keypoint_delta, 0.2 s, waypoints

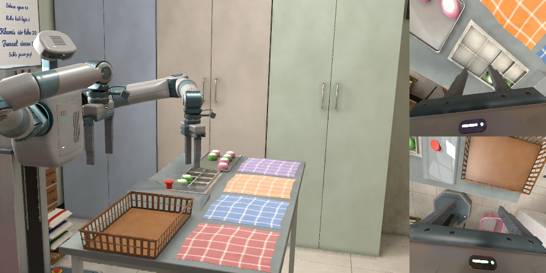R -322 367 1409, 0 100 0, -20 0 -98, 128. L -42 502 1815, 0 100 0, 50 0 -87, 62. Base. Camera 569, 0 21 98, 100 -2 0

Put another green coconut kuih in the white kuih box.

R500500500500501500500500499 L518498560499500500499500500
